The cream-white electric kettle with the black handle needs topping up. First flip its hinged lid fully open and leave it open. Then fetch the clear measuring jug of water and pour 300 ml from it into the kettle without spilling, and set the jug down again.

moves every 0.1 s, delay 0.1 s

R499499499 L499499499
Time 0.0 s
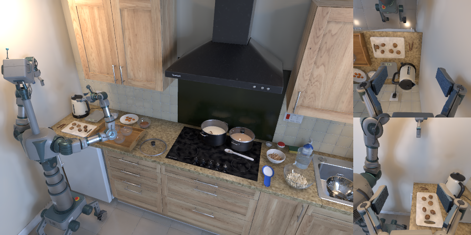C533 R299738691406519527527495596096e361800646 L192726731500600501407499536096e200713662

R499496499 L499497498
R498491498e501491497 L498491498e496493502
R498484498e502483495 L498484498e495485501
R498477497e501477495 L498477497e496480502
R498473498e500473497 L498474497e496480505
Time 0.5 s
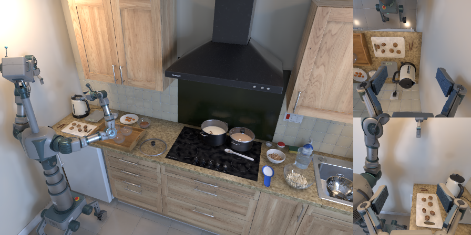C533 R299732690405519527526495596096e362793644 L192720730499600501407499536096e198707662

R499472499e500472497 L499472499e491479505
R499474500e500474497 L499474501e491478504
R499476500e499476498 L498476500e495479503
R499477499e499477498 L499478499e501480503
R499477499e500477498 L499478499e500480503
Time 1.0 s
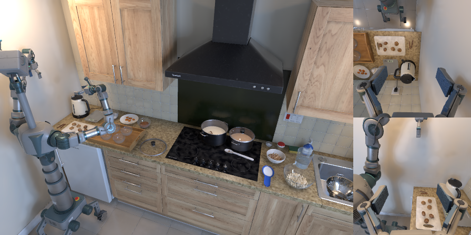C533 R299720690405519527526495596096e362781643 L192708730499600501407499536096e195697662

R499476499e500477498 L499477499e499479504
R499476500e500477498 L499476499e499479503
R499477500e500477498 L499477500e500479504
R499478499e500478498 L499478500e503480504
R499482499e501482497 L499483499e504479501
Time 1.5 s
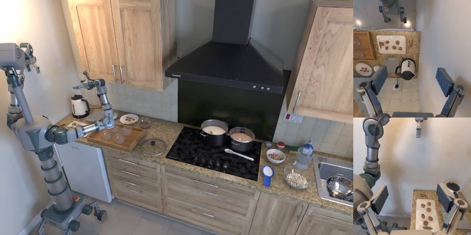C533 R299707690405518527526495596096e362766641 L192695731499600501407499536096e195683662

R499488499e501487497 L499488499e502484499
hold
hold
L499499499
hold
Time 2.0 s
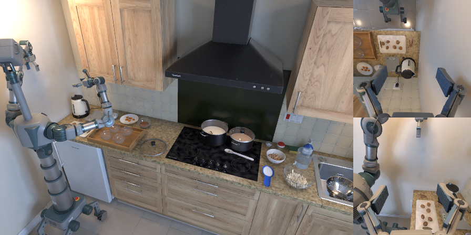C533 R299704690406519527527495596096e362763640 L192692731499600501407499536096e196678661

hold
R497501501500501500500 L500501504503501504500e510504505
R495505504499503499500 L501504511505502508500e520506507
R494509507499505499500 L505507521507503510500e527510512
R493512509499507499500 L507509529508505511500e531513516
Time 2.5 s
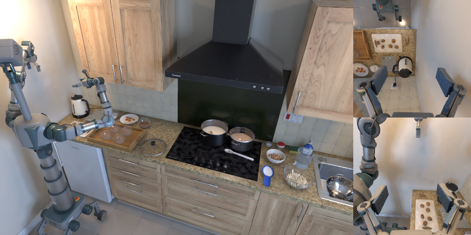C533 R297707692407520531530496595096e363764640 L193694736490599507408488538096e203681663

R491517513498509498500 L510513538510506514500e534519521
R488520515497510498496 L511516546512507516497e536523523
R487522516497511498500 L511517549512508516500e530524523
R486523517497511498494 L511516550513509516497e524522521
R486523518497512497500 L511516549513510516500e520521518
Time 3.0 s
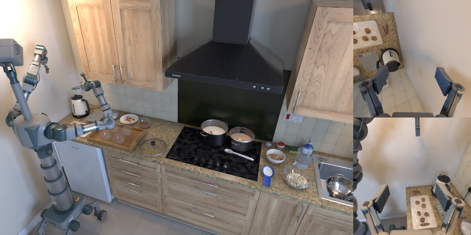C533 R292718701415525546547499588090e364768637 L200703760466590529422456544092e219691674

R485524518497512497500 L512516548512511517500e518522518
R485524517498512498500 L513515549512512517500
R485524518498512498497 L514514549513512517500
R486524518497512497500 L514514550513513518497
R486524518497512497500 L515514549512514519496
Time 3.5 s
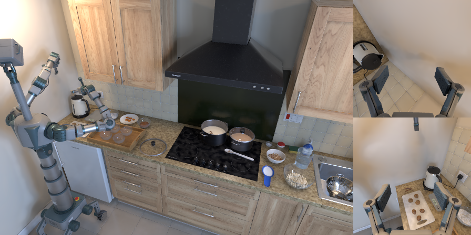C533 R285732712428531562566501576087e364769637 L209711787450567555451426546089e228704683

R486526519497512498500 L516514549512515520500
R486526520497511498497 L517513548513516521500e510529518
R487527520497511498500 L517513546513517521500
R488526520498510498500 L517512543512518521497
R489526520498510498500 L517511539511518521500
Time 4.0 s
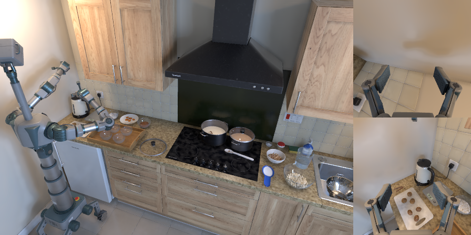C533 R279747723443537573580502561084e360771642 L219719813450533580496407536085e233719691

R490526520498509498496 L517510536511518522500
R490527521498509498500 L517510533511518523500
R491527521498508498500 L516509529510518522497
R492527521498507498500 L515509525509518523500
R493526521498507498496 L513508521509518523500
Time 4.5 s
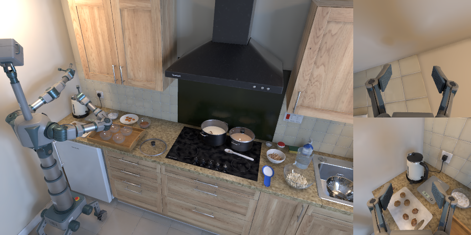C533 R276761734455541579587502549080e355776648 L228724829469504595538409516082e235731697

R494526521499506499500 L513509516509519523500
R494526521499505499500 L513509512507519524496
R495527521499505499500 L513511507506519525500
R496527521499505499496 L512511503505519525500e489539513
R497526521499504499500e492509504 L511514497503519525500e489535511
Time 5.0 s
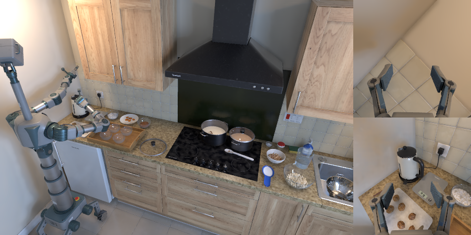C533 R273776746464545582592501539074e347783653 L237730837506485599575435486078e235748703

R498526521500503499500e488510506 L510516492501519525496e489527509
R499525521500503499500 L508518488499518525500e490520506
R499527521500502500495 L506522484496517525500
R499526521500502500500 L504526480493516524500
R500526521500502500500 L502529478491515523497
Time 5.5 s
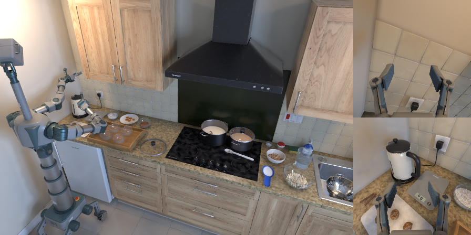C533 R272793760469546583594501534067e339790657 L243743831544503590588476458074e233762705

R500526522500503500500 L498531475489512522500
R500526522500503499496 L495533472486510521500
R499525521500502499500 L492535470484508520500
R500525520499502500500 L488535468483505519497e498516500
R500524519500502500500 L485535466481502517500e494526500
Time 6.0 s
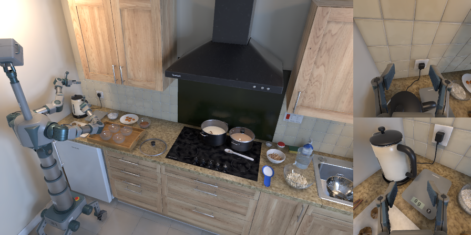C533 R272807771473547584595500531063e332793660 L241760818551539577584496446069e234766703

R500521518500502500497 L483535465480499515500e490530502
R500517515500502500500 L483531467482497512500e489527502
R500513511 L485526470484497510500e492520500
R501508508500501500500 L488518476488497507500e496510500
R501506504500501500500 L491511483491497505500
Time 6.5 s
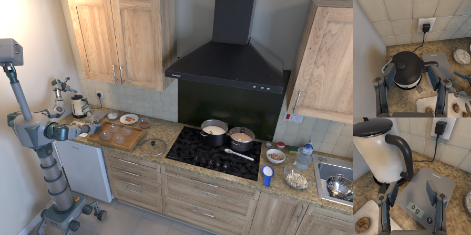C533 R272818780475548584596500528060e323795663 L233778802536571561586500449068e232780702

R501502501 L496504491
hold
hold
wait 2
R500497498
R500496497 L500496497
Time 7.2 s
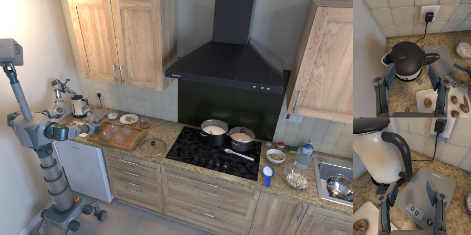C533 R272819781476548584596500528060e321795664 L231780799532575557587500451068e233782701

hold
R501497497
hold
hold
hold
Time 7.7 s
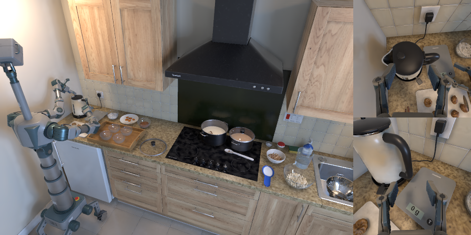C533 R272818781476548584596500528060e322795664 L231780798532575557587500451068e233781701

B504496506
B513488519
B521480532
B523478535
B516484525
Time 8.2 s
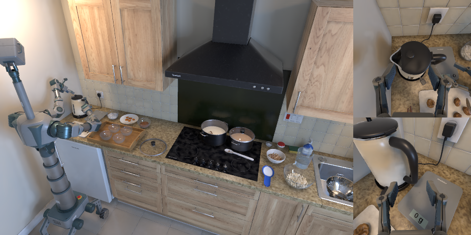C533 R267819788470548582594500535060e327795674 L225780802528575560591500458068e235781705

hold
hold
hold
hold
hold
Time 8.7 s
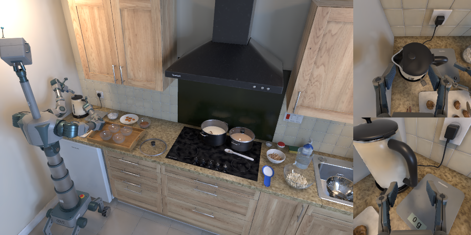C533 R267818788468547582593500537060e327795677 L225779801526575561591500460068e235781706

hold
hold
hold
hold
hold
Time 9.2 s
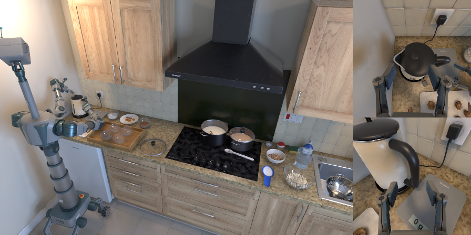C533 R267818789468548582593500537060e327795677 L224780802527575560591500459068e235781706

R500501504500500500497 L503503503500500500495
R498504509500500500494 L505509506500500500487
R496507515 L508514510
R496509518500500500493 L511518513500499500477
R496509519 L510518514
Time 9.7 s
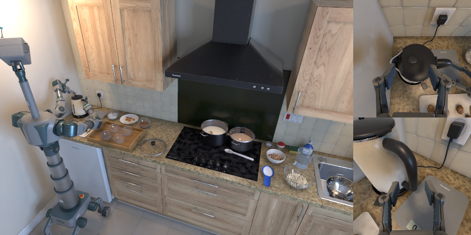C533 R266822795468548582593500537047e320793680 L228786807526575560592500460064e234782706

R495509517500500500496 L509517512500500500476
R495506513 L506513509
R496503507 L504508506
R499499502 L502503502
hold
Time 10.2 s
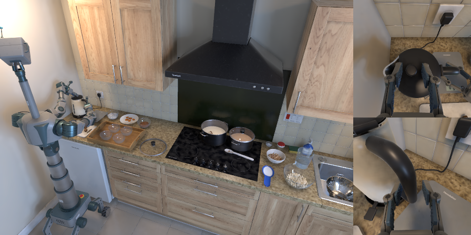C533 R263826803467548581593500537043e310789683 L231793813526576560592500460040e232783707

R501498496
R501498496501500500460 L502497498500500500460
R500498496501500500460
R500498496500500500460
hold
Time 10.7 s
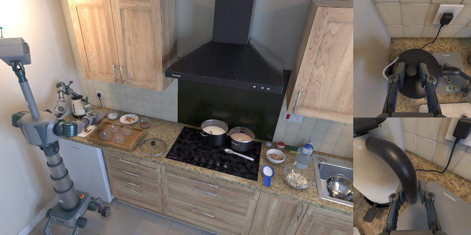C533 R263826803468548582593500537023e309788683 L231793813526576560592500460023e232783707

hold
hold
hold
hold
L501497498501500503500
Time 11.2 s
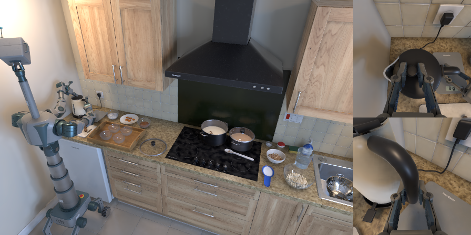C533 R263826803468548582593498537022e308788683 L231793813526576560592500460022e232783707

L502495498502500505500
L502493498503500508500
L502491497504500510500
R500497495 L502489496505500510500
L503488496505500510500e499505499
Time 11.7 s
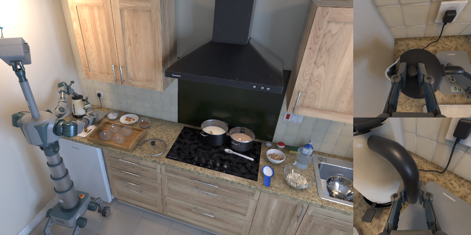C533 R263827803467547582593499537022e309789683 L232792813518576562591511460022e234784706

L503486496505500511500e495507500
L503485495505500511500e496506500
L503486495505500510500e495506500
R502497494500501502531 L504491495504500508500e493507501
L505491496503500508500e495504500
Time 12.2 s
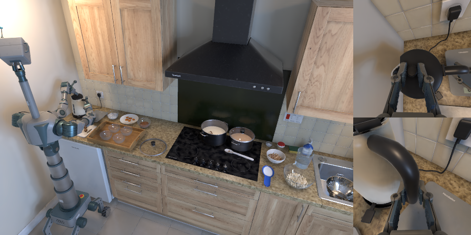C533 R263826803468548582593498537022e308788684 L233788812503573568587532462022e234788704

L505492496503500508500
L506493497503501507500
R501497494500500501509 L505493496503501507500
R502494490 L505494496502500507500
R505491484 L505494496502500507500e496501502
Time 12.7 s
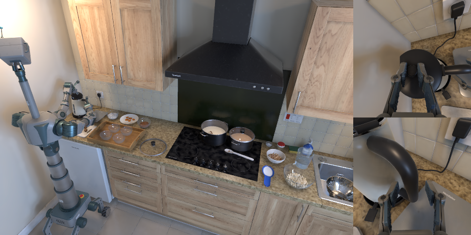C533 R264826802468548582593500536055e309789683 L236785811492568573580548464022e234791703

R509486475 L505494496503500507500e493503503
R512483469 L505494496503500507500e494504501
R516479464 L506493496504500509500e497503501
R520478462 L507493495504500510500
R528480464499500500500 L507493495505500511500
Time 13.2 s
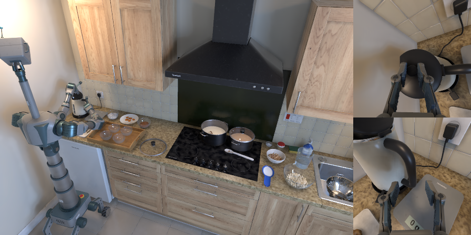C533 R271817786469548582593500536056e332796675 L239783810480561577570564468022e232794703

R534483468499501500500 L508493495505501512500
R538486471499502501500e538497480 L509493494505500513500
R541487474499504501500 L509493494505500514500
R543489476498505500500 L510494494506501515500
R544490476498505500500 L511494493506501517500
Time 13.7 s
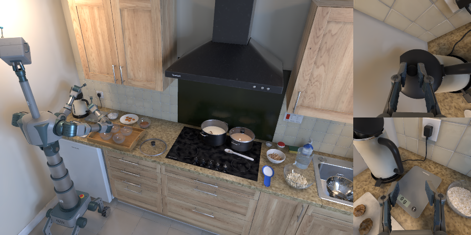C533 R289810773472549583595501531055e349796666 L243781808467548582553581474022e233796701

R544490477498506501500 L511495493506500517500
R545491477497507501503e528492477 L511496493506500517500
R545492478497507501500e527491476 L510497494506500516500
R544492479497508501500e524492476 L509497494506500514500
R545493479497509501500e522492476 L508498494506500513500
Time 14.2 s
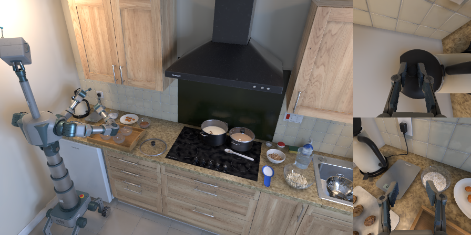C533 R315806760483552584598504518059e368792649 L250780806455524586522596485022e233801698

R545493479497509500500 L507498494506500512500
R545493479497509500500 L505498495505500510500
R545493479497510501500 L503498496504500508500
R545494479497511501500 L502497497503500506500
R544494480496511501500 L500497497503500504521
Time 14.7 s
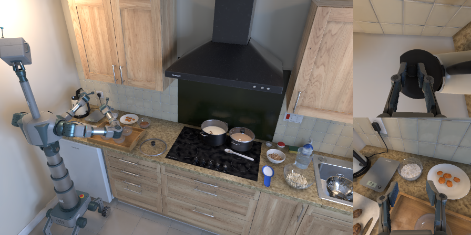C533 R340803749497556583600506500058e378788635 L253781805452510587505600492022e232803697

R544493480496511501500e513487479
R544494479496512501500e512486479
R545495479496512501500
R545495481496512501500 L499500498500500500503
R545495481496513501500 L502499492
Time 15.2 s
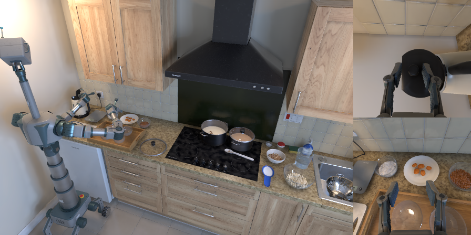C533 R365801738512562577597508478059e385781622 L254780804452507588503600494046e232803697

R545495480496514501500 L506498484500500500505
R545495479496514501500 L511497473
R545495479496514501500 L513497463e502514487
R545496479496514501500 L509498454502502501500
R544495480495514501500 L503501448504503502503
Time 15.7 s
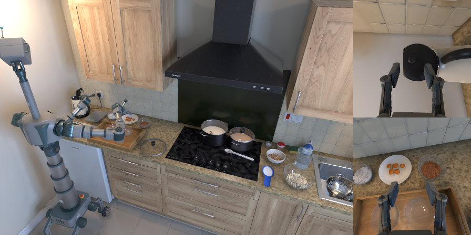C533 R390799727529568567588508454059e387776613 L260780788454506589502600495051e232812690

R544495480495514501500 L497503446506504502500
R544495479495515501500 L494503446507504502500
R544495479495516501500e502492498 L492503445507504503500e479531471
R544495480496516501500 L493503446507504503500e478527473
R545496479495516501500 L493504445506504503500e477525471
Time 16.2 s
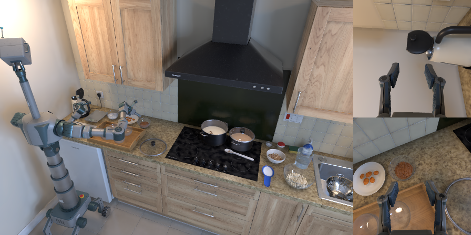C533 R414798716544574551572505431058e388771610 L258782759462494592498600506054e222830673

R543497479495515501500 L493504445507504502503
R537496482496514500500 L493503445507504502500
R530497485496512500500 L493504446507504503500
R521497490497509500500 L494503452506504503500e478513477
R514497493498506500500 L495502459505503502500e481509482
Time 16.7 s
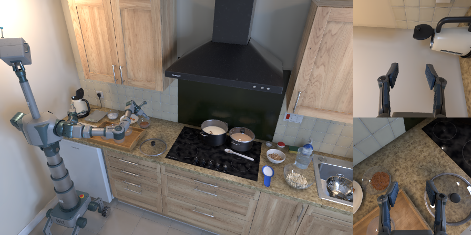C533 R432797707551578535555501416058e388771612 L256784733471483594495599516057e212839659

R506498496 L495502469504502501500e487506486
L496501478503501501500e492504491
L498500489
L499499496
hold
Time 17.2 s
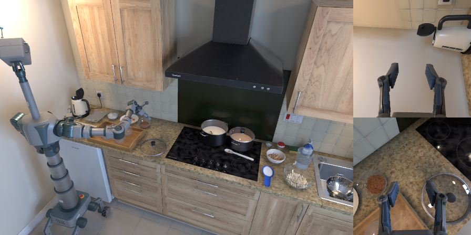C533 R435797706553579532552500415059e388771613 L254785721474478594494597521057e204843652

hold
hold
hold
R498497500 L497499500
R497497500 L496500500
hold
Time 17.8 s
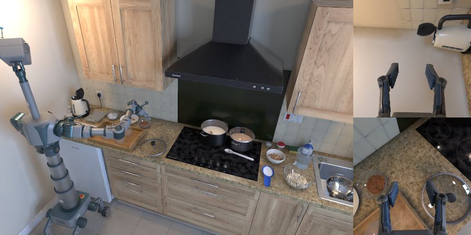C533 R435797706553579532552500415059e388771613 L254786721474478594494597521057e204843652

hold
R498498499
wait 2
B499498501
B497495502
B494492503
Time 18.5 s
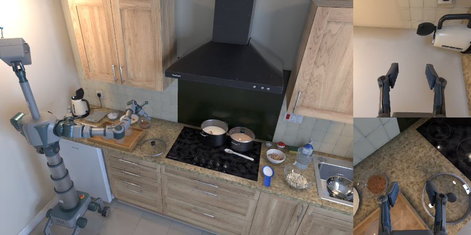C533 R434797707553579532552500415059e388771613 L254786721474478594494598521057e204843652

B492488504
B491485505
L501498498 B489482506
B487480507
B485477508
